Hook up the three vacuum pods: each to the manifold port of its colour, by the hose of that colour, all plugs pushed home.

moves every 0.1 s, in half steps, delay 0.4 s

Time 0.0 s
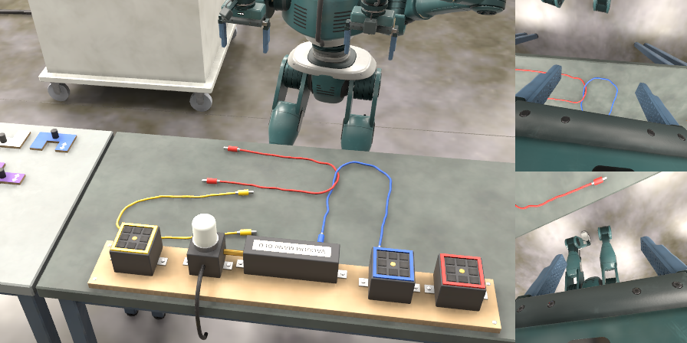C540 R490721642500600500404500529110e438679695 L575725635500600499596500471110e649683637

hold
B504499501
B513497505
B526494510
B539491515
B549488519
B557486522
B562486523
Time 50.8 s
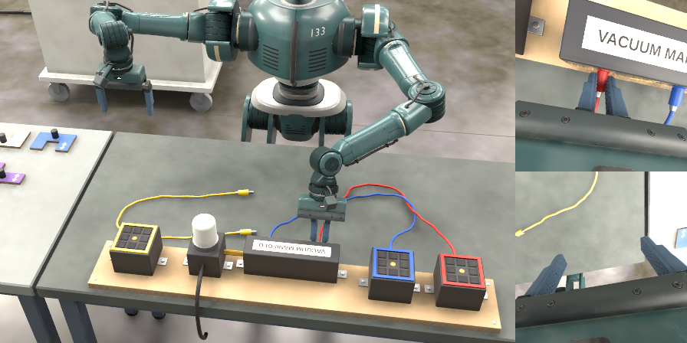C540 R416733584500600500401500513110e394704652 L535783507494588453401501514014e601719571

hold
R504504496501504501460 L500492503
R519514486503512500460 L501476513
R537528473506524498460 L504456523
R558544457509536498460 L514438533
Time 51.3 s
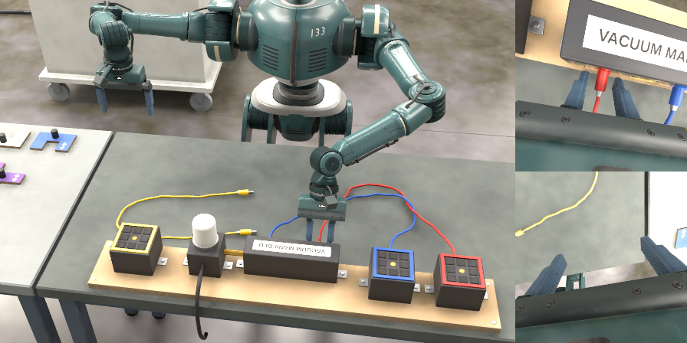C540 R416733584500600500401500513110e394704652 L535783507494588453401501514036e601719571

R573556444511546498460 L528428544
R582562436512552495460 L552428556
R588566433510556494467e536488414 L568436562
R589568432509558492500e542494412 L574444563501500499500
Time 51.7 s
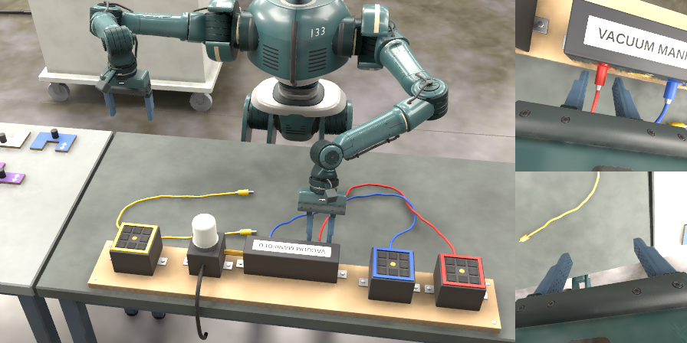C540 R420736582501600502402500522087e395702648 L535778510494588453401501514036e603717572

R589566432509556492500e545504415 L565454555
R589568429509556489500e548516418 L549466540
R591566428506558489500e550522424 L528482523
R591568428505558488500e551526431 L512492511
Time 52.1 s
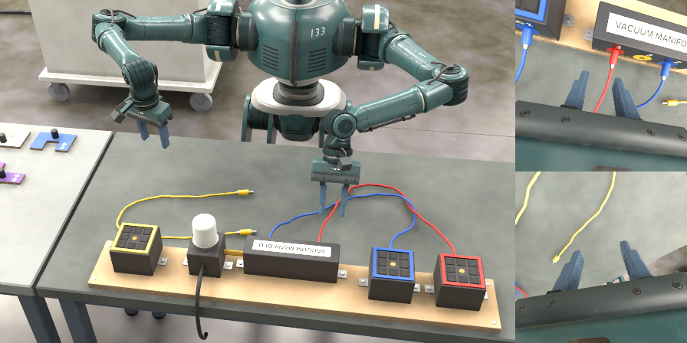C540 R434747571505599509414500550055e401699631 L543765519493588453401500514036e617710577

R589566429504556486500
R588566428502554487500
R582562430501548489500
R572556439501536492500
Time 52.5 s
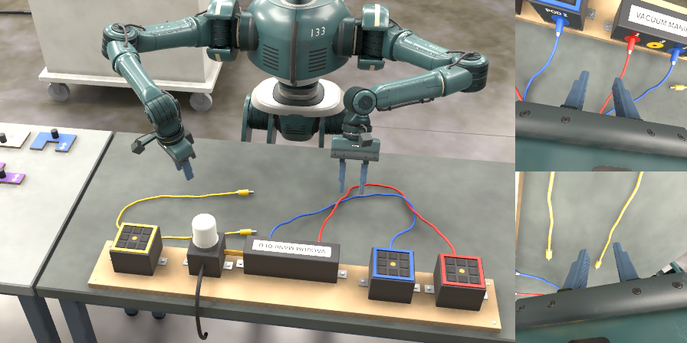C540 R455763554517598512446499584036e411702614 L555756529494588453401500514036e628707584

R558546451499524493500
R542534463497514497500
R527524476499506499500
R513512488499502499500
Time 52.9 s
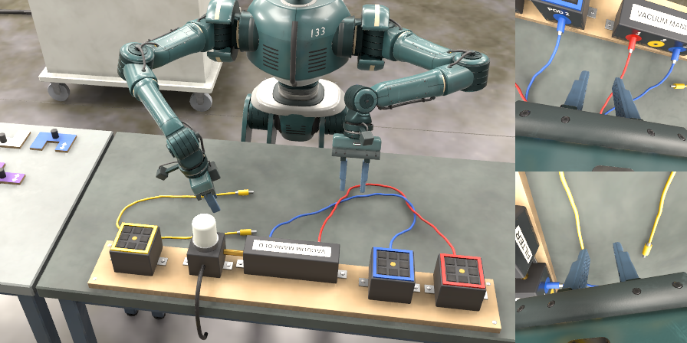C540 R473776540528596507480499598036e423709601 L555755530494588453401501514036e628706584

hold
hold
hold
hold
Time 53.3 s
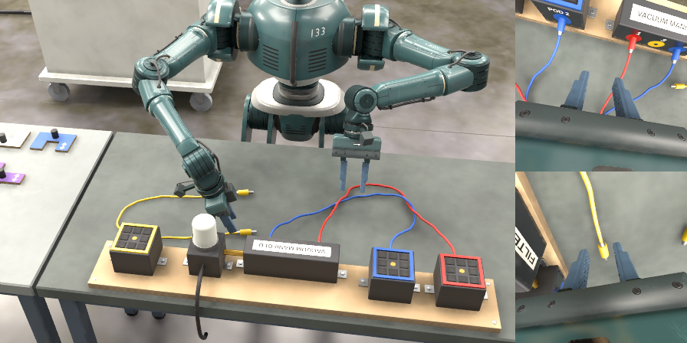C540 R483784532532595503492499600036e431715595 L555755530494588453401501514036e628706584

R499498499
hold
hold
R500500500
hold
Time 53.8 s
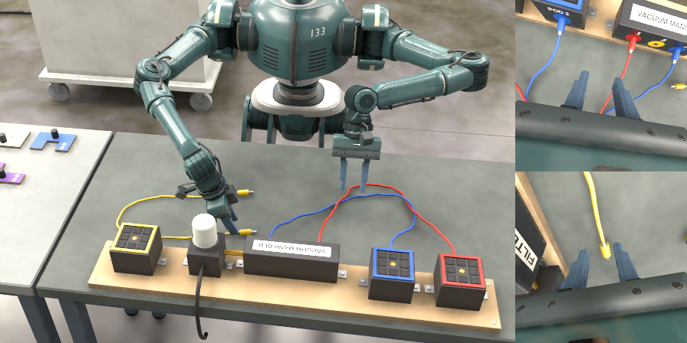C540 R483785532532595503493500600036e431715595 L555755530494588453401501514036e628706584

hold
R511508504
R525518507500502500492
R532528509
R531532508
R521530506
R511522504
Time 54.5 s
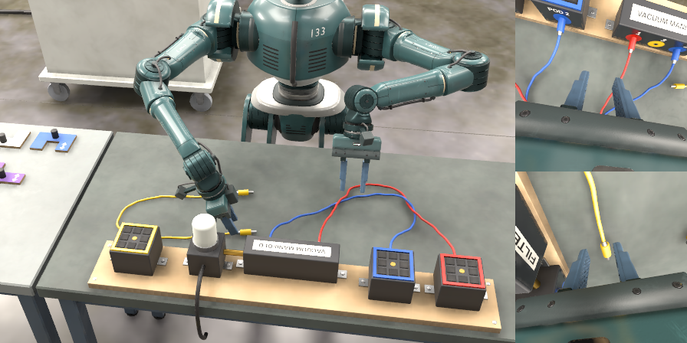C540 R484785532532595503493500600036e432715595 L555755530494588453401501514036e628706584

R501512499
R500508500
R500506500
hold
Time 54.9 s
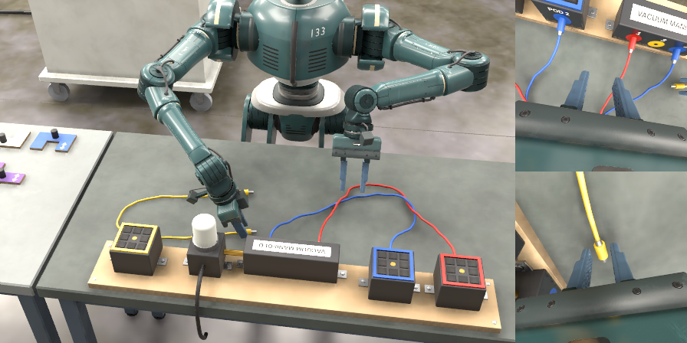C540 R490791533532595503493499600028e434718593 L555755530494588453401501514036e628706584

R500504500500500500500
hold
R500504500500500500472
hold
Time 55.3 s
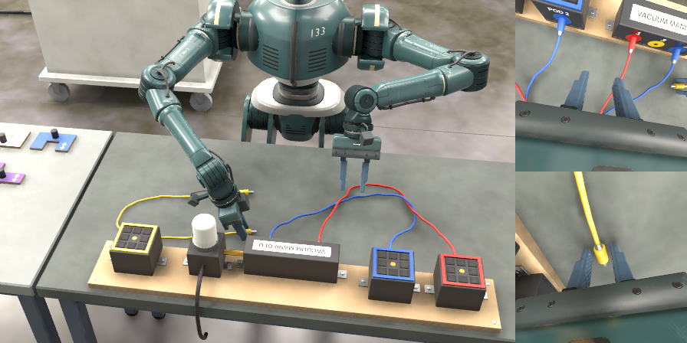C540 R490793533532595502494500600028e434719593 L555755530494588453401501514036e628706584

hold
hold
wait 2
R500500503
R497482503500502500500e496482501 Le500500500
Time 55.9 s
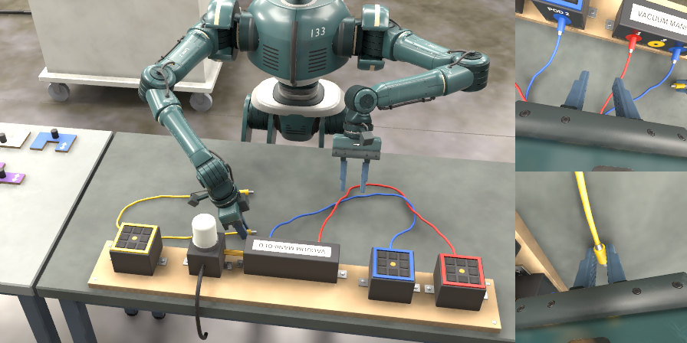C540 R490793533533595502494501600015e434719593 L555755530494588453401501514036e628706584

R491462502500508500500
R470446502500528500500
R447448507501550499500
R432464507500564500500 L500500500
R427484511500568500500
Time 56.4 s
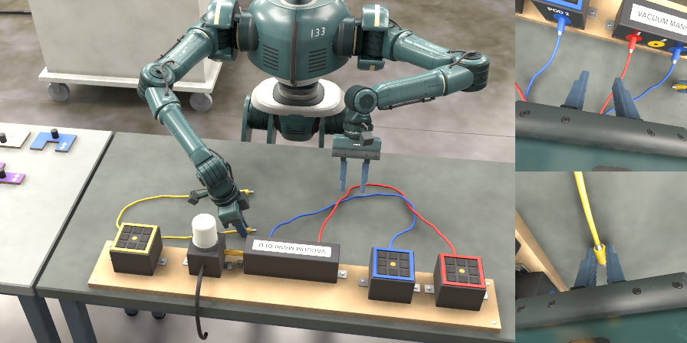C540 R490791533532595501495500600014e434718593 L555755530494588453401501514036e628707584

R426496510500570500500
R424498511501570499500e461470540
R424498511503570500500
R424496511501570501500
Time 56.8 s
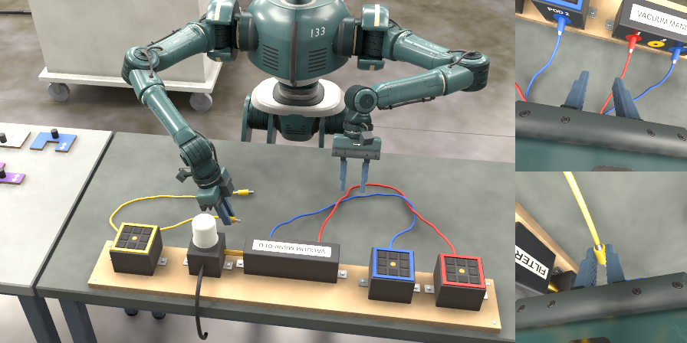C540 R479782535531595490531500595014e424709600 L555755530494588453401501514036e628706584

R423498512501570501500e466492540
R420498512500570500500e462506544
R420498512500572500500e465512542
R420498512500572500500
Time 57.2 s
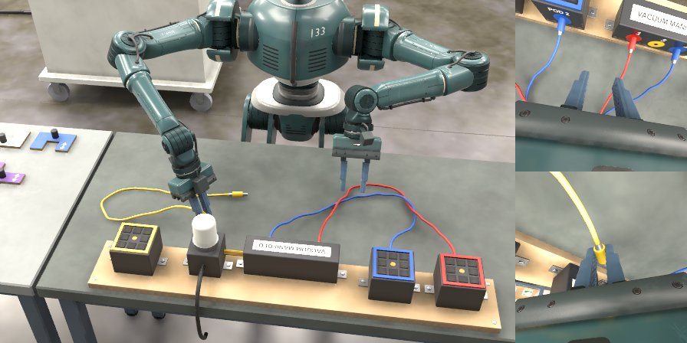C540 R465781537524594478569499573014e415703609 L555755530494588453401501514036e628706584

R419504502501566501500e481510524
R418508489501558501500e488518513
R435512480501540501500
R455510479500522500500
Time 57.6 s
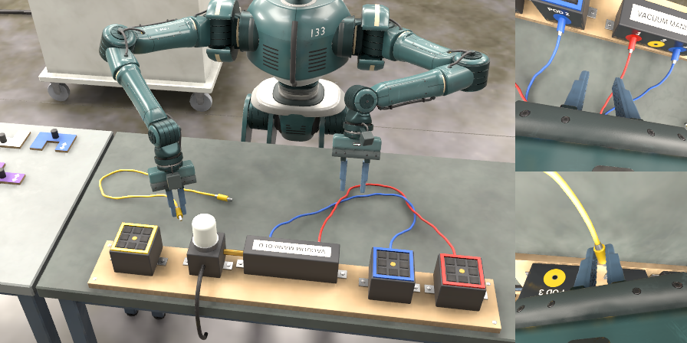C540 R446781539508594468597499523014e408703618 L555755530494588453401501514036e628706584

R478506484
R495502494500502500500
R501500499
hold
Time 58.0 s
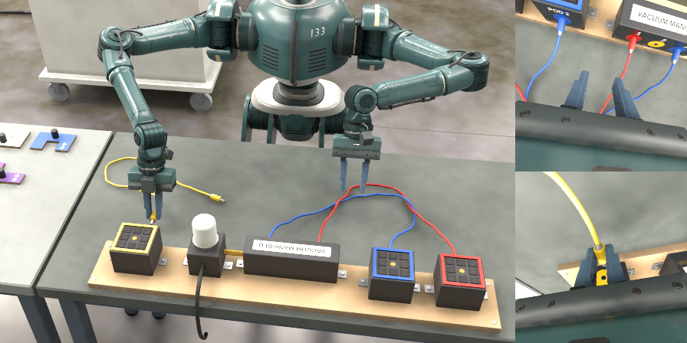C540 R431783537496595468599500488014e405706620 L555755530494588453401501514036e628706584

R499500499
R499498487
R499498477497500500500
R499498469
R498498470
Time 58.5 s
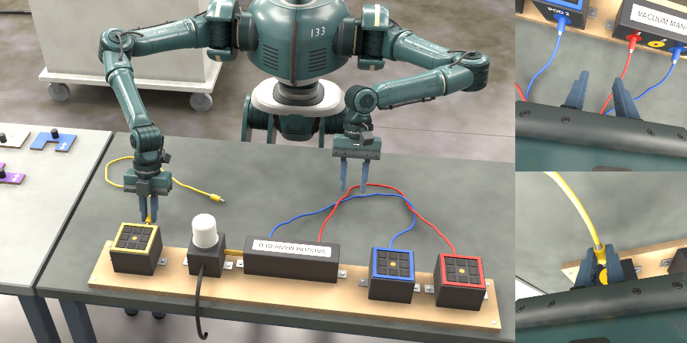C540 R429783536496595468599500486014e406707619 L555755530494588453401501514036e628706584

R499498474
R497500481
R498500486
R498498489
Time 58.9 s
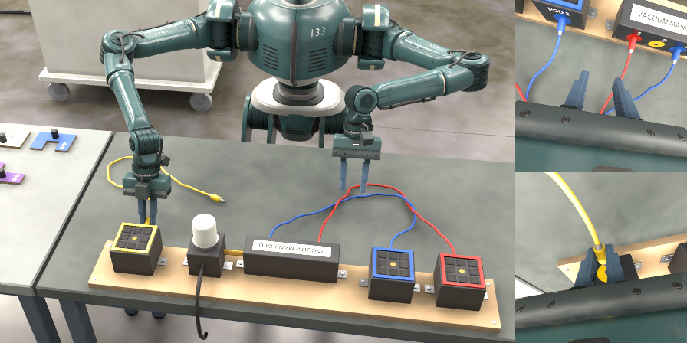C540 R429783532496594467599499486014e407707617 L555755530494588453401501514036e628706584

R499500493
R500500494
hold
hold
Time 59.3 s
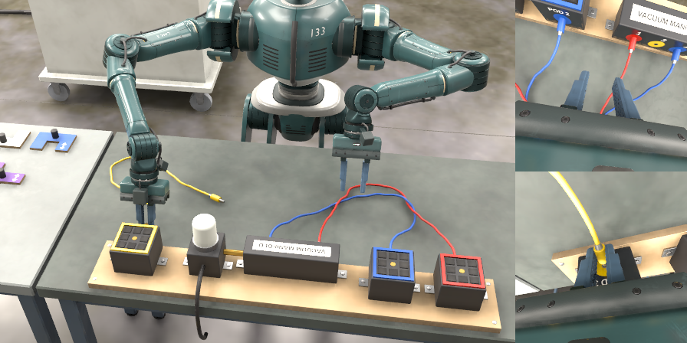C540 R429783527496594467599499486014e410708614 L555755530494588453401501514036e628706584

R498500486497500500500
R497500476
R495500470496500501500
R495500467493500501500
R494500463
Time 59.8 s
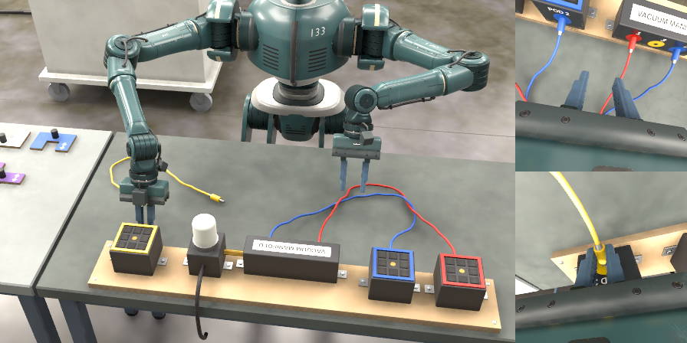C540 R429782527496594467599500486014e410708613 L555755530494588453401501514036e628706584

R494500463
R494500466491500502500
hold
hold
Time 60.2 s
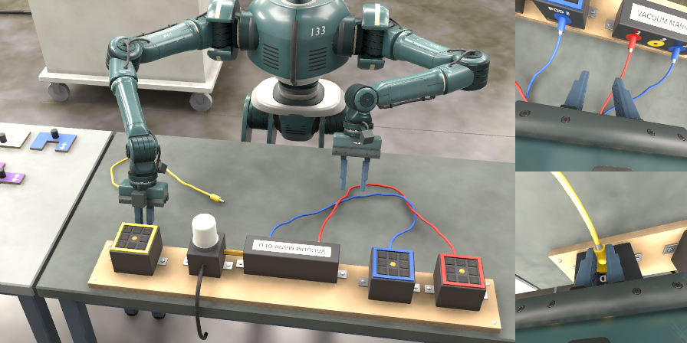C540 R428782525496595468599500486014e412709611 L555755530494588453401501514036e628706584

R493500468
R496500477493500501500
R498500489494500500500
R499500496
R501500501497500500500
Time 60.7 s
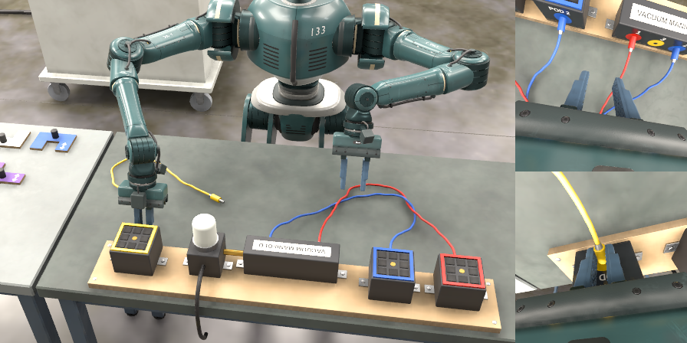C540 R428782524496595468599500486014e413710610 L555755531494588453401501514036e628706584

R501500501
hold
hold
R501500501500500500522
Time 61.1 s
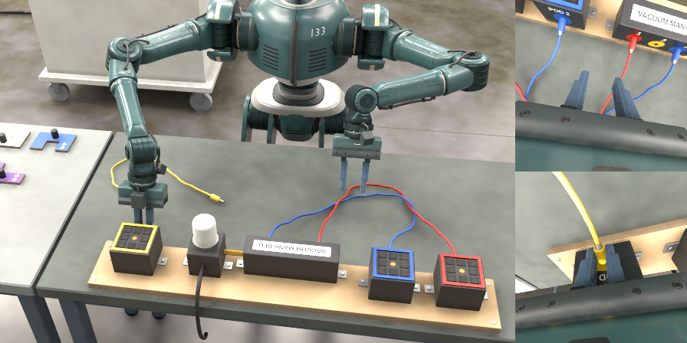C540 R428782524496595468599500486014e412709611 L555755530494588453401501514036e628706584

hold
hold
hold
hold
hold
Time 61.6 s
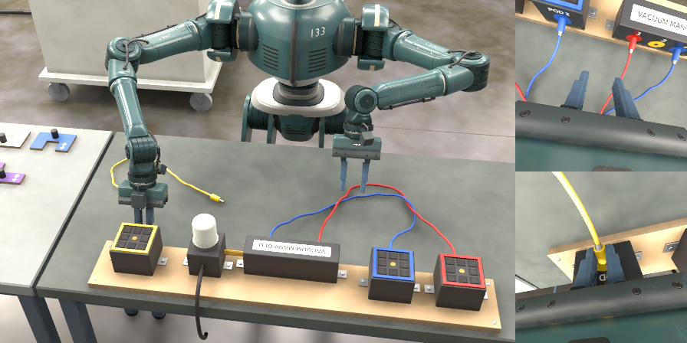C540 R428782524496594467599500486017e411709611 L555755530494588453401501514036e628706584

R500488506 L510500502
R501470513 L525500507
R511452528497494500500e481470530 L547498514
R525440547497482500500 L568498520
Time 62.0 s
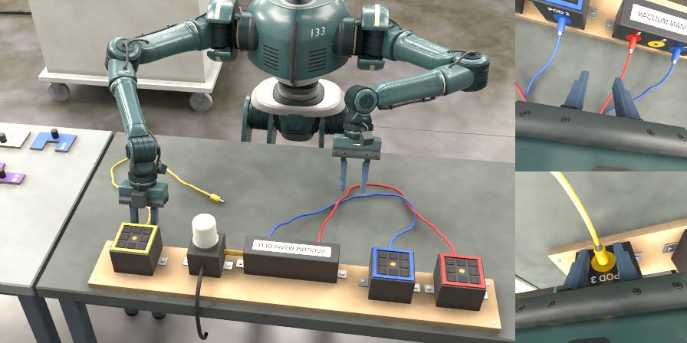C540 R428782524496594467599500486036e411709612 L555755530494588453401501514036e628706584

R541452565494464500500 L589496525
R558484572492446499500 L600496529
R569510575492434499500 L597498529
R573518577492430497500 L589500525
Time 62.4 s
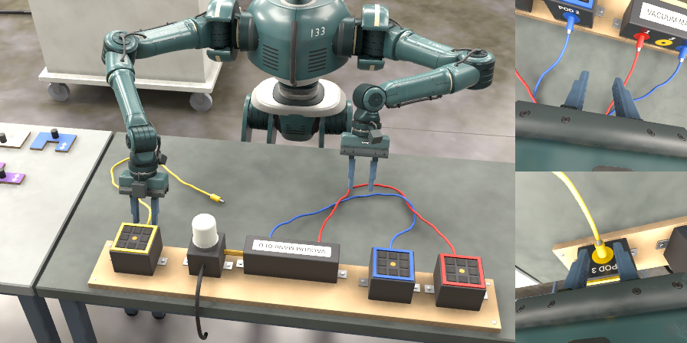C540 R430775528497594466599500489036e409706615 L562755532494588453401501514036e632707587

R575518578492430497500 L571498520500500500500
R574520581492430494500e479514545 L551498516
R573524580492434494500e485516535 L529500509
R566534575495444494500e490520522 L513500502
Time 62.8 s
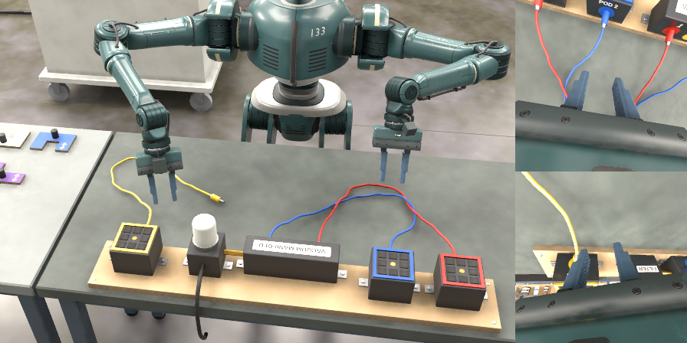C540 R440772542509592462597500523036e401705628 L580755537494588453401500514036e647710603

R556542563497458497500
R537538542497476497500
R521528524500490497500
hold
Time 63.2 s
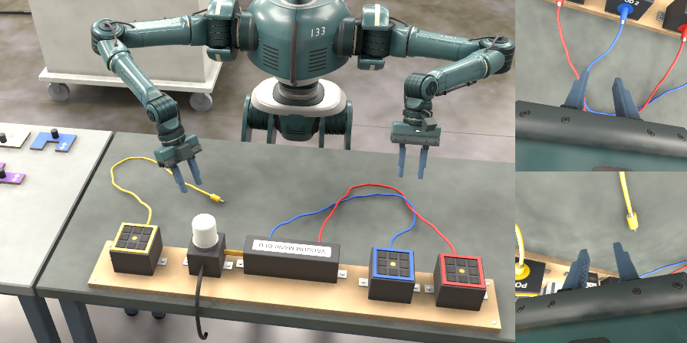C540 R457777561532589467571501570036e397709637 L592754541494588453401500514036e653713613

R501504501
hold
hold
hold
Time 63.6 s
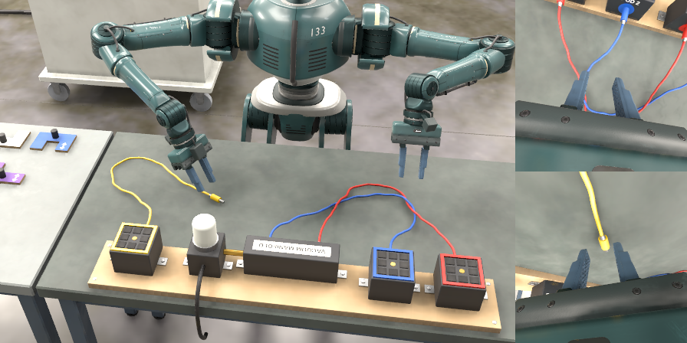C540 R464783568538588471560500580036e396712638 L592754540494588453401500514036e653712614

hold
hold
L499500499
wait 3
R513512494500498500492
R525524486
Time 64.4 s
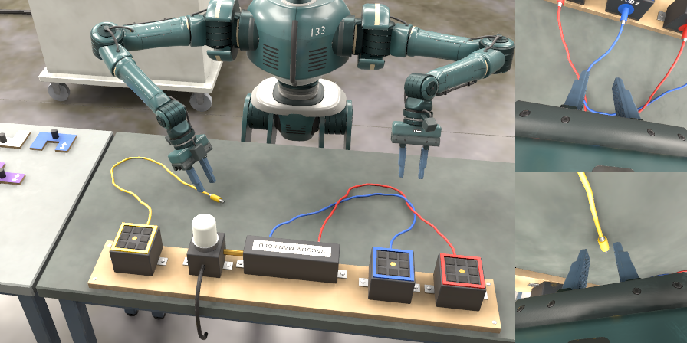C540 R464784569538588472560500580036e396712638 L592754540494588453401501514036e653712613

R528534483501498501500
R523536487
R515530492
R506520498
R500510500
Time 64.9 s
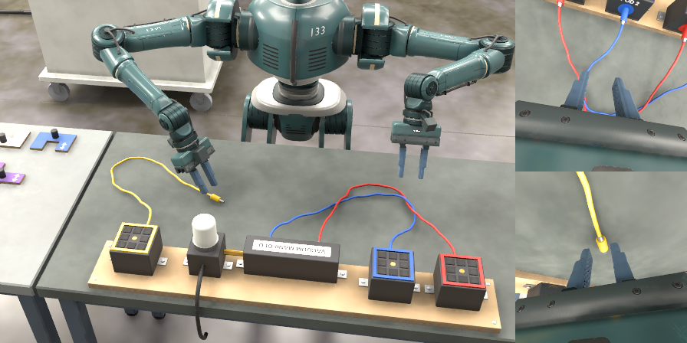C540 R466785568539588472559500581028e397713634 L592754540494588453401501514036e653712613

hold
hold
R500502500500500500472
hold
